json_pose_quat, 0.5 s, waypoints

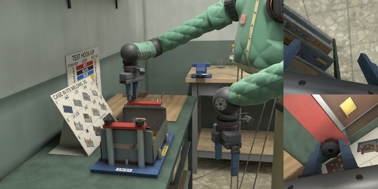R 671 -101 203, 0 0 -100, 77 63 0, 31. L 454 456 102, 0 0 -100, 0 100 0, 110. Base. Camera 871 1358 583, -16 -96 -24, -98 18 -4
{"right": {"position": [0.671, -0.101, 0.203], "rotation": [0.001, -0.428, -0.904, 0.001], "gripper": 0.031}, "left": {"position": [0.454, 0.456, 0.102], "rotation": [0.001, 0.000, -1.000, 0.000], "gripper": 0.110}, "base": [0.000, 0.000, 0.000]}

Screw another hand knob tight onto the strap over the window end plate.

{"right": {"position": [0.671, -0.099, 0.203], "rotation": [0.001, -0.691, -0.723, 0.002], "gripper": 0.001}, "left": {"position": [0.454, 0.455, 0.102], "rotation": [0.001, 0.000, -1.000, -0.001]}}
